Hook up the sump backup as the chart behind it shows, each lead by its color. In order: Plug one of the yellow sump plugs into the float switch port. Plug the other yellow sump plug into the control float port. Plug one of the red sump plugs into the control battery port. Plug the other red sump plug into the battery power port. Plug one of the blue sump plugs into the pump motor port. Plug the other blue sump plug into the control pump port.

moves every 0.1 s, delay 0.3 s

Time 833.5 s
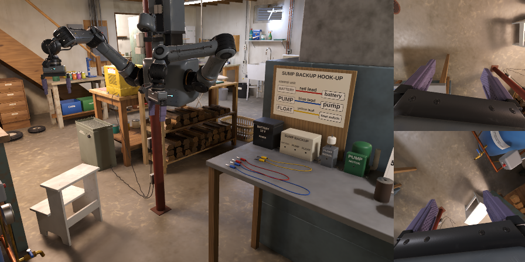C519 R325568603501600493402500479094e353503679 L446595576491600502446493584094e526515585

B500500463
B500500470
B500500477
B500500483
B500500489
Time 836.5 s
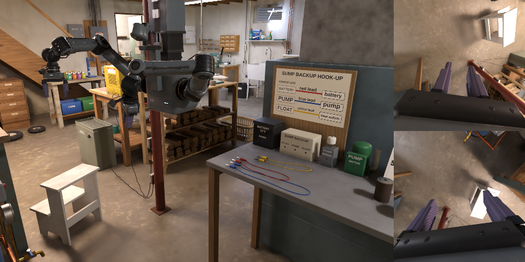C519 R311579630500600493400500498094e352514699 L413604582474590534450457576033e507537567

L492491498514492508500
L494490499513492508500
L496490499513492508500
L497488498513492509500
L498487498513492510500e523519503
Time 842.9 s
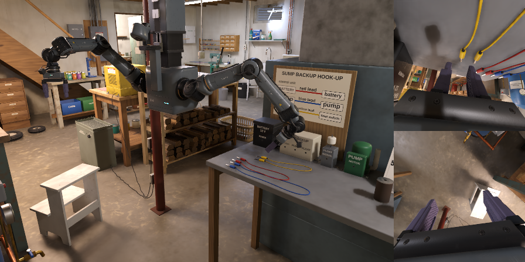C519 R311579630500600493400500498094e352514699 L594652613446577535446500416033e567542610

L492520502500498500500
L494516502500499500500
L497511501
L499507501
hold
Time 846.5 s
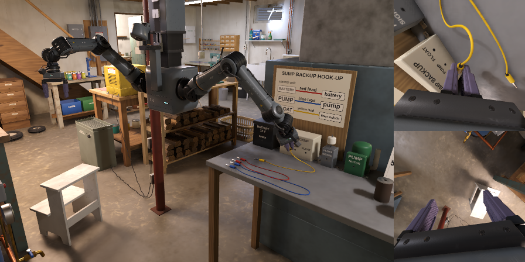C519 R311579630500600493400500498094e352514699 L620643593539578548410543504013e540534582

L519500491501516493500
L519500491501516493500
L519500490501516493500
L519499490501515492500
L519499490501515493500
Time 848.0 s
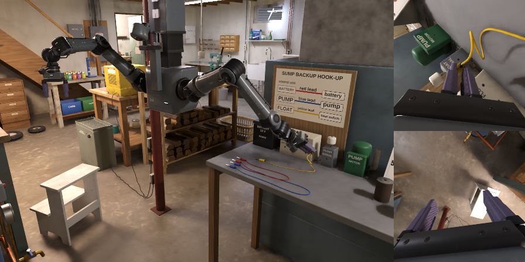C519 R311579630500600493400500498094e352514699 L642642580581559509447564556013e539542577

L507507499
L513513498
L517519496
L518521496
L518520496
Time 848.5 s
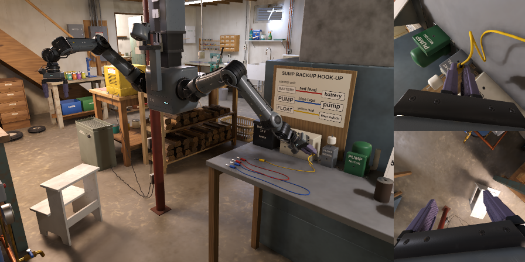C519 R311579630500600493400500498094e352514700 L646646580580559509447564556013e542546577

L514515497
L509509498
L504504498
hold
hold
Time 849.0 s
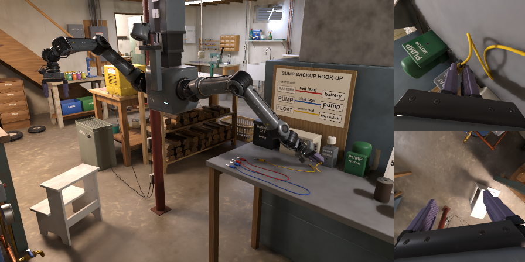C519 R311579630500600493400500498094e352514700 L654655578580559509447564556013e549557579

hold
L500499501
L501499503
L502498505500499500500
L504498506
L506499507
L508499509
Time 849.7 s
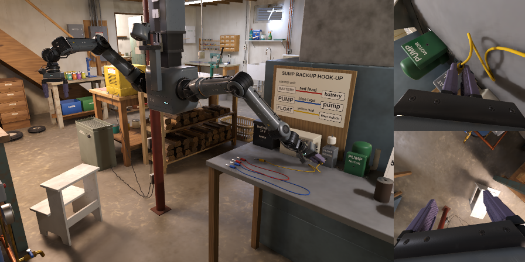C519 R311579630500600493400500498094e352514699 L655655578580559509447564555013e549557579

L508500508
L507500508
L505500506
L504500505
hold
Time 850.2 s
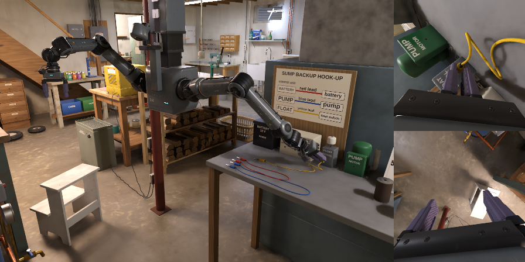C519 R311579630500600493400500498094e352514700 L658654582580559509447564555013e550558579

L502500503
hold
hold
L503500505501499499500
L505499508
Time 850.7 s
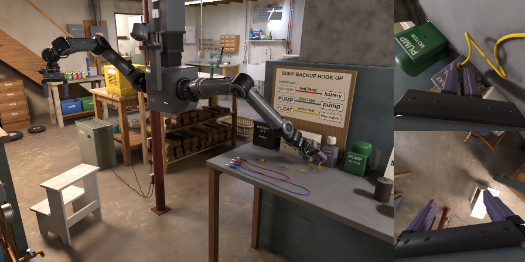C519 R310579630500600493400500498094e352514699 L659654583580559509447564555013e551559580

L507498511502499499500
L510498514
L512498516
L512498516
L509498512
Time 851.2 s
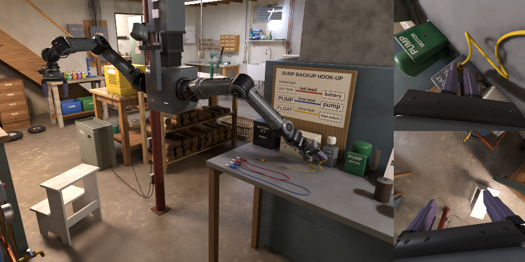C519 R310579630500600493400500498094e352514700 L660654584580559509447564555013e551560580

hold
hold
L503499505
L498500499
L498500499
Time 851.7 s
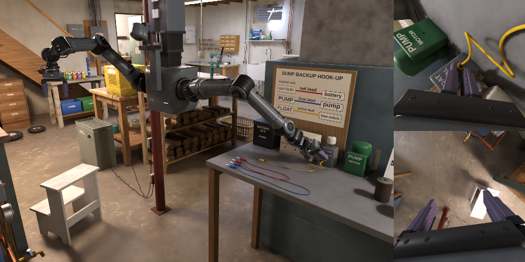C519 R310579630500600493400500498094e352514700 L662654585580559508447564555013e552560580

hold
hold
L499500500500499500520
hold
hold
hold
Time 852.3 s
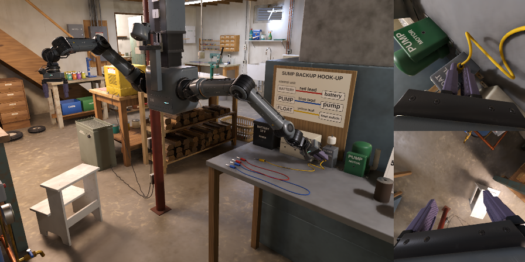C519 R311579630500600493400500498094e352514699 L662654585581558510447564555013e552560580

hold
hold
L497498500
L493495499
L487491497
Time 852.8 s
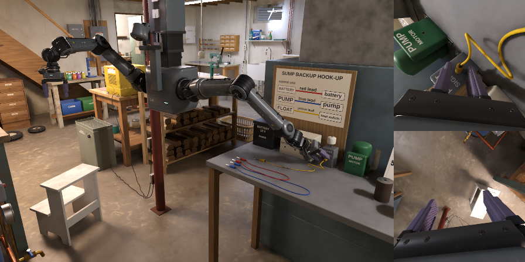C519 R311579630500600493400500498094e352514699 L661654585581558511447564555033e551560580

L480487497500499500500
L476486498500496502500
L476489500500491504500
L477492503499487505500
L478494504499485506500
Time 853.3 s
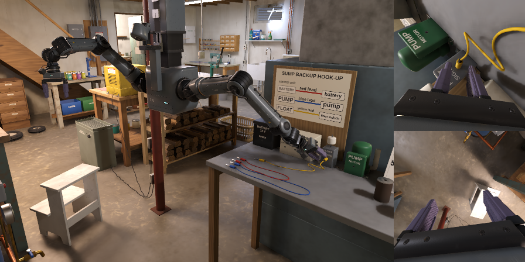C519 R311579630500600493400500498094e352514699 L654650584581558512446564554033e546552578

L478496504499484508500
L478496504499484508500
L478495504499484507500
L477496504499484507500
L478496504498484507500
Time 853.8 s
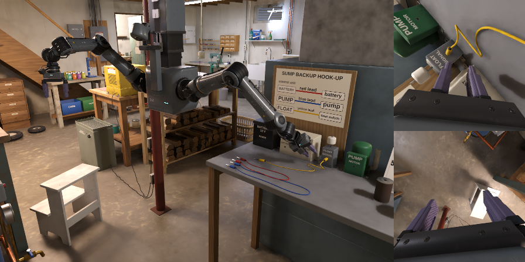C519 R311579630500600493400500498094e352514699 L641646586568567530427557537033e542544578

L478497504498483508500
L479498505499483508500
L480500506499484507500
L480502507499484507500
L481503507499484508500
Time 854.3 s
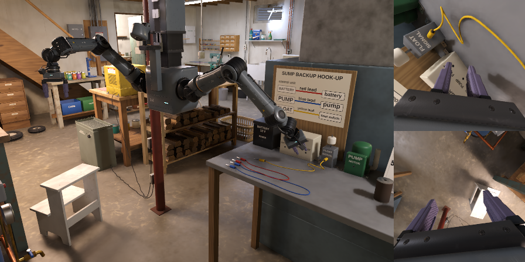C519 R311579630500600493400500498094e352514700 L629644589545576546412546510033e542539581

L482504507499484508500
L482504508499484507500
L481504508499484507500
L481504507499484508500
L481504506498484508500
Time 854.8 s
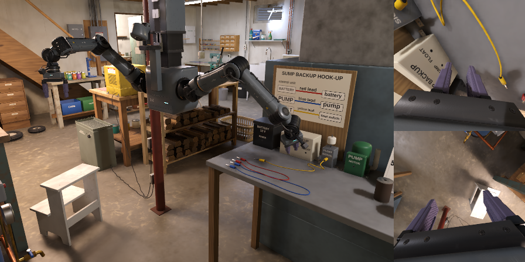C519 R311579630500600493400500498094e352514700 L618645593518582555408533481033e546539584

L482504506498484507500
L482503506499484507500
L481503506499484507500
L481503505499484507500
L482503505499484508500
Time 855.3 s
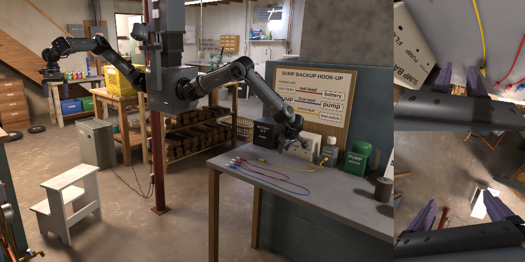C519 R311579630500600493400500498094e352514700 L608647597489583554415520452033e553540590

L482503505498484508500
L482503505498484507500
L482503505499484507500
L483503504499485507500
L486502504499488506500
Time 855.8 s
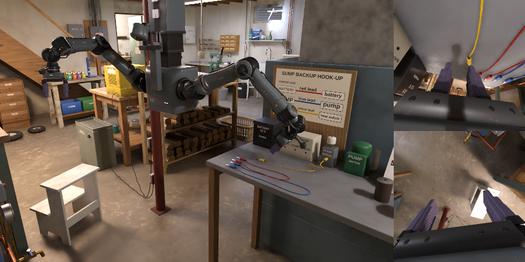C519 R311579630500600493400500498094e352514700 L597649601462581544432507427033e561540601

L491501503499491504500
L495500501499495502500
L498500500
hold
L500500500
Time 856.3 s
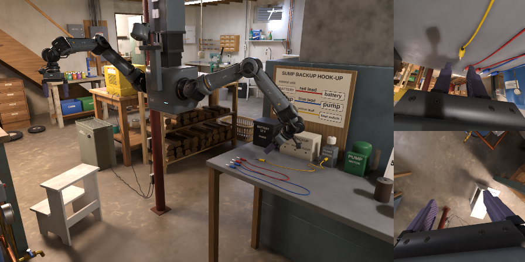C519 R311579630500600493400500498094e352514700 L590650603444577532450500414033e567541610

hold
L499502501
L497507502
L495514503
L493521504
L492523504
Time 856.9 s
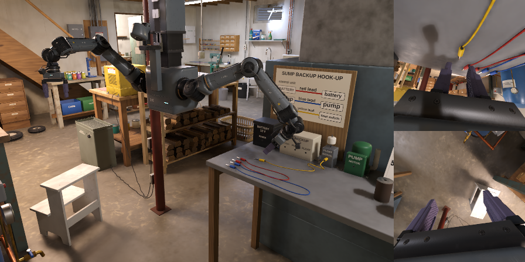C519 R311579630500600493400500498094e352514699 L589651603444577532450500413033e567541611

L493521503
L496515502
L499509501
L500505500
hold
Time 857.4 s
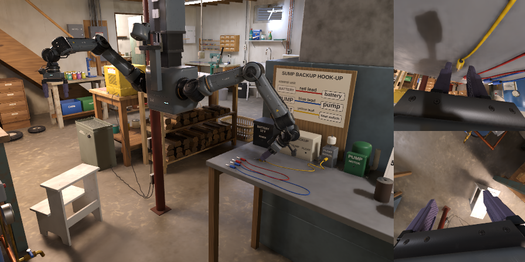C519 R311579630500600493400500498094e352514700 L586662605444576532450500413033e570547611

hold
hold
L500500500500500500467
hold
hold
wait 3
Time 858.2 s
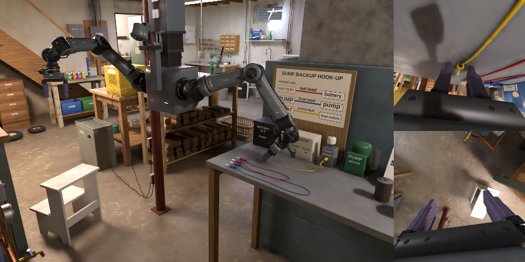C519 R311579630500600493400500498094e352514699 L586663605444577532450500413027e570548611

L501496501500501500500
L502490501501503499500
L504482501501507498500
L506474501501512497500
L509472501501515497500
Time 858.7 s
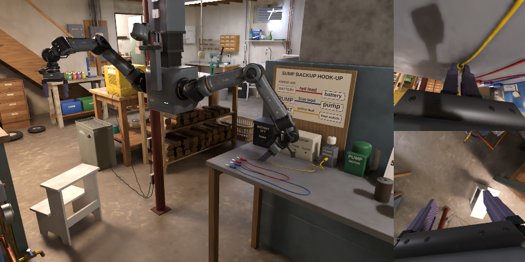C519 R311579630500600493400500498094e352514699 L586662605445577533449500414013e569546610

L511478500501516496500
L511486501501517496500
L512491501501517496500
L513492500501517496500
L514492500500518496500
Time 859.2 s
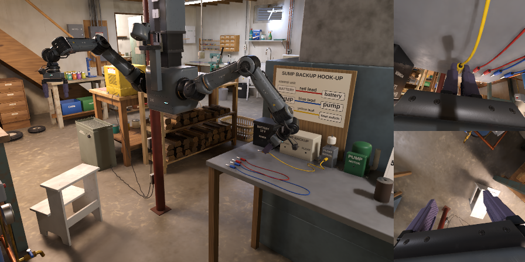C519 R311579630500600493400500498094e352514699 L590650606460580546429505430013e559536600

L514493500500518495500
L513493500501517495500
L513492499501517495500e486494490
L514492499501518495500
L514492499501518496500
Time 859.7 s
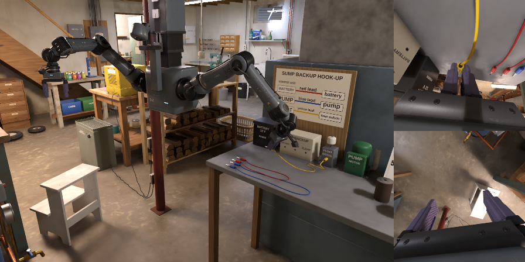C519 R311579630500600493400500498094e352514699 L598645606485581556410512458013e549533592

L513492499501517496500
L514492498500517495500
L514493498500518495500
L513495498501518495500
L513496498501517496500
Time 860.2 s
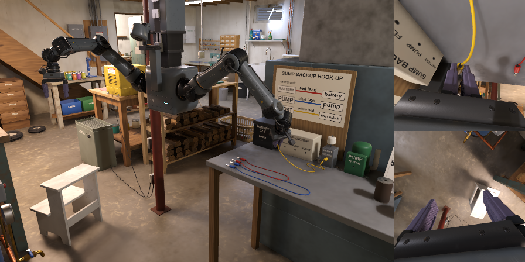C519 R311579630500600493400500498094e352514699 L605641605511581558403521490013e541529587

L514498498501517496500
L514500498500517495500
L513501497500517495500
L514500497501517495500
L514500497501518496500
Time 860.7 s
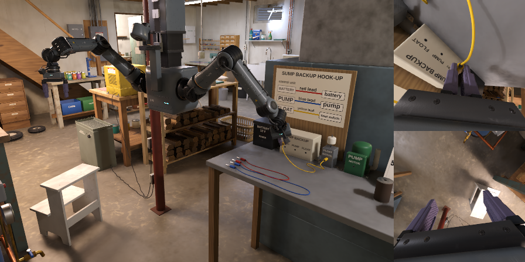C519 R311579630500600493400500498094e352514699 L613639603537578550407529523013e536527585

L513500497500518496500
L512500497500517495500
L512500496501516495500
L510500497501514496500
L507500498500509498500
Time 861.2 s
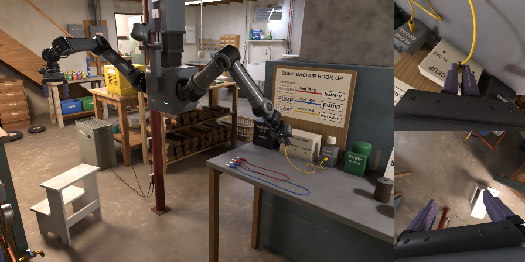C519 R311579630500600493400500498094e352514699 L621639601558574534423536553013e534528583

L504500499500505499500
hold
hold
hold
L502504500
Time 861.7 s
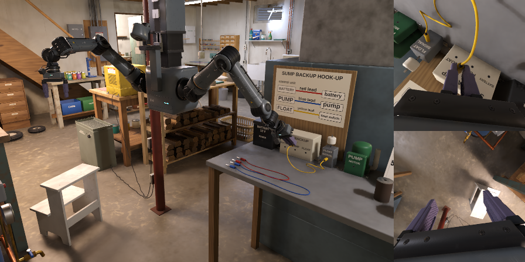C519 R311579630500600493400500498094e352514699 L625639600567570523436539566013e534528582

L505509499
L510515497
L514520496500501500500
L514523497
L514522498
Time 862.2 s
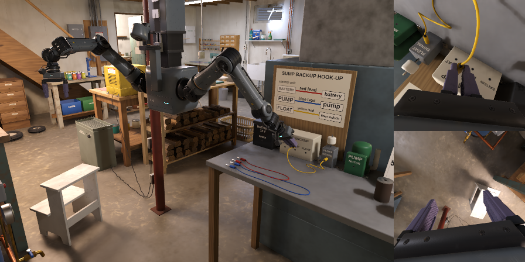C519 R311579630500600493400500498094e352514699 L627643599567570523436539566013e537532582

L513516500
L511510503
L510505505
L509501507
L508500508
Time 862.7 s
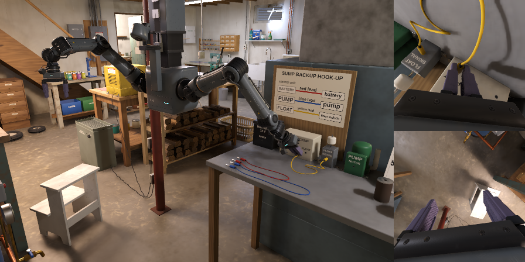C519 R311579630500600493400500498094e352514699 L634653599567570523437539567013e544542581

L508500508
L506500507
L503500504
L503500504
hold
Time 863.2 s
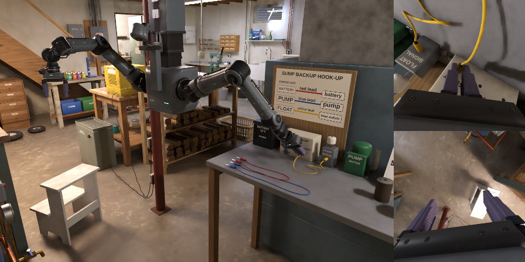C519 R310579630500600493400500498094e352514699 L639654602567571522437539567013e546544581

hold
hold
L503499504
L505498507501499499500
L508497510
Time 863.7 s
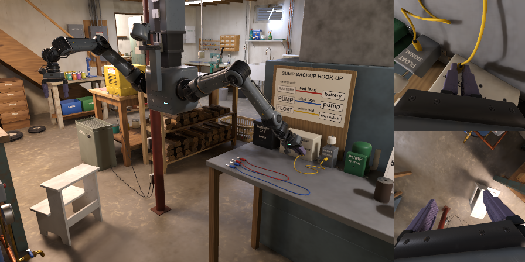C519 R310579630500600493400500498094e352514699 L639654603567571522437539567013e546545581

L510497513
L513497515
L513497515
L510497512
hold
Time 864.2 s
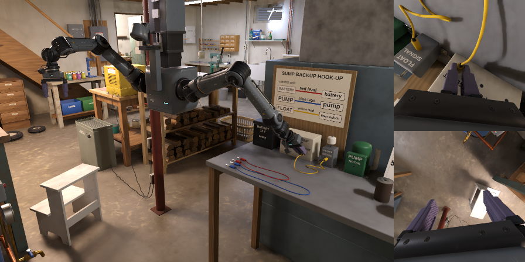C519 R310579630500600493400500498094e352514699 L641654604567572521437539567013e547546581

L507496509
hold
L506496508
L503498504
L499499499
L498499499
L499499499501499499500
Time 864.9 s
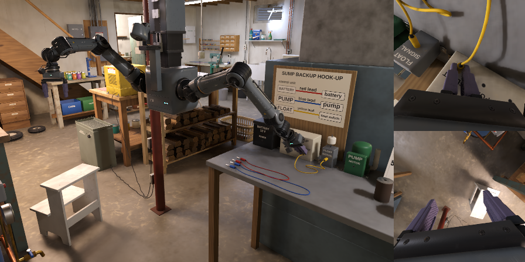C519 R310579630500600493400500498094e352514699 L642654605567571521437539567013e547546582

hold
hold
L499499499500500500520
hold
hold
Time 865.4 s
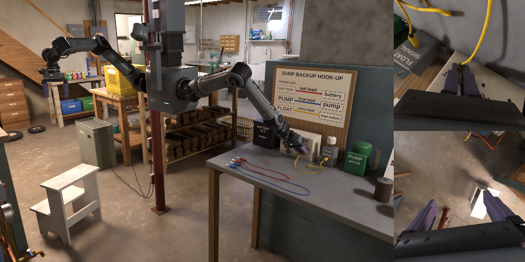C519 R311579630500600493400500498094e352514699 L642654605568570524436539566013e547547581

hold
hold
hold
L498498499
L494495498
L488489496500499500500
